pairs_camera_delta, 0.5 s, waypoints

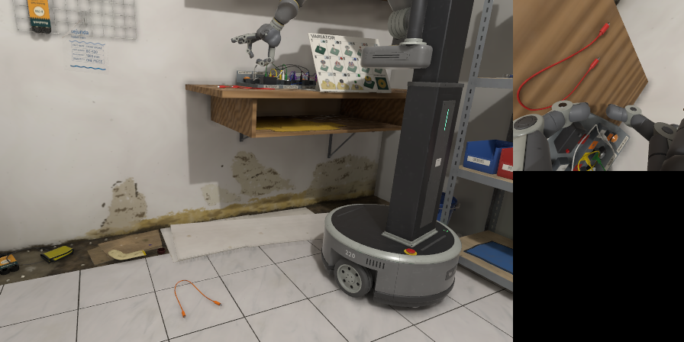R -11 -524 1582, -54 65 54, -71 -69 13, 22, tips 0 -24 158, 30 125 156, 0 21 160, -30 122 160. Base. Camera 928, 3 -96 -28

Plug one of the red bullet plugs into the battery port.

position x=-13 y=-2 z=-3 rotation rx=+1.0 ry=+2.5 rz=+8.9 thumb thumb_x=+0 thumb_y=+0 thumb_z=+0 index index_x=+0 index_y=+0 index_z=+0 middle middle_x=+0 middle_y=+0 middle_z=+0 ring ring_x=+0 ring_y=+3 ring_z=-3 | base forward=+0 left=+0 turn_left=+0.0
